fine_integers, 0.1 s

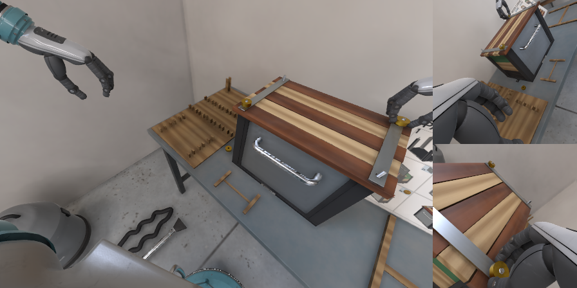R 629 -308 294, 0 -1 -100, 41 91 -1, 20, tips 16 28 124, 24 63 125, 6 64 125. L 405 439 342, 1 0 -100, -64 77 0, 38, tips 15 -20 124, 24 -73 125, 6 -73 125. Base. Head 20 49. Camera 172 27 556, 62 23 -75, 35 -94 0
62945,-30807,29384,6659,30696,-105,2046,1619,2809,12416,2383,6324,12492,618,6385,12475,40542,43933,34175,-10652,29490,-29,3793,1531,-2035,12408,2383,-7310,12531,633,-7345,12497,0,0,0,3531,8502

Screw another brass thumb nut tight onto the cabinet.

63041,-30788,29407,8390,30272,-106,520,1819,5709,11416,2183,5024,12092,518,5085,11975,40556,43941,34175,-10653,29492,-31,3778,1498,-1983,12410,2379,-7306,12533,644,-7388,12506,4,4,3,3512,8506
